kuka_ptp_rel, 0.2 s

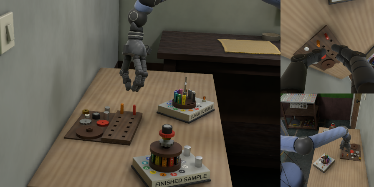R joints 116 32 -122 94 -52 26 27, 863 -119 139, 5 31 -95, -64 74 20, 21, tips 0 -14 176, 15 21 179, -15 39 178. Torso joints 565. Base. Camera 789 1602 718, 2 -94 -33, -100 -3 4

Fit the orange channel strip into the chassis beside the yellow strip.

PTP_REL {A1 -1.75, A2 -3.27, A3 -2.54, A4 -6.37, A5 1.34, A6 4.79, A7 -11.38}
